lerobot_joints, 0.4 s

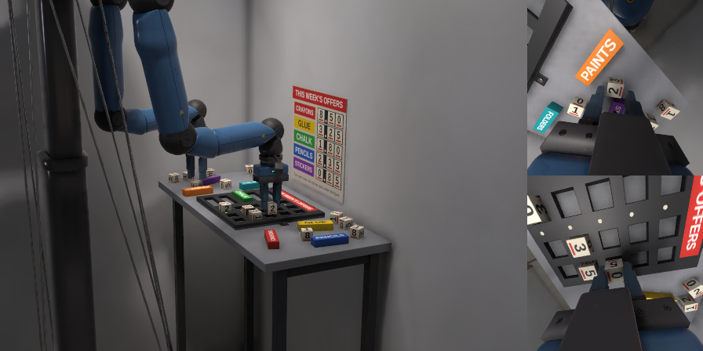R joints -14 5 88 0 -93 -76, 453 -123 51, 0 0 -100, 100 0 0, 29. L joints 15 -8 102 0 -94 -163, 375 295 52, 0 0 -100, -53 85 0, 39. Torso joints 841. Base. Camera -440 -1948 663, 42 87 -25, 90 -43 1
{"right_j1.pos": -14.0, "right_j2.pos": 4.7, "right_j3.pos": 88.0, "right_j4.pos": -0.2, "right_j5.pos": -92.9, "right_j6.pos": -75.8, "right_grip.pos": 31, "left_j1.pos": 15.3, "left_j2.pos": -8.0, "left_j3.pos": 102.0, "left_j4.pos": 0.2, "left_j5.pos": -94.1, "left_j6.pos": -163.0, "left_grip.pos": 42, "t1.pos": 840.7, "forward.pos": 0.0, "left.pos": 0.0, "turn_left.pos": 0.0}

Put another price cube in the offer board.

{"right_j1.pos": -13.8, "right_j2.pos": 4.7, "right_j3.pos": 85.3, "right_j4.pos": 0.2, "right_j5.pos": -90.0, "right_j6.pos": -76.1, "right_grip.pos": 26, "left_j1.pos": 15.6, "left_j2.pos": -7.7, "left_j3.pos": 98.0, "left_j4.pos": 0.2, "left_j5.pos": -90.3, "left_j6.pos": -163.3, "left_grip.pos": 42, "t1.pos": 840.7, "forward.pos": 0.0, "left.pos": 0.0, "turn_left.pos": 0.0}
